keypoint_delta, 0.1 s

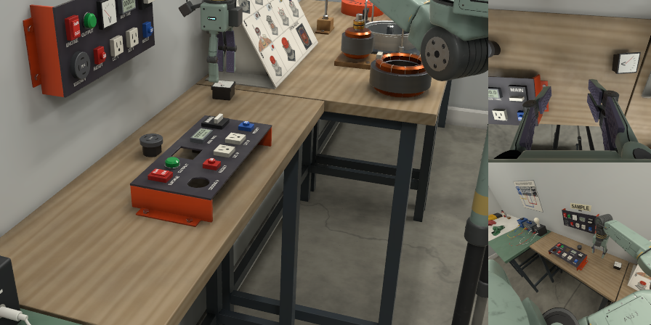R -52 459 1366, 0 100 0, 30 0 96, 63. Camera 578, 0 45 89, 100 0 0

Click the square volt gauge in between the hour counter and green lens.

R501502564503501502499499503
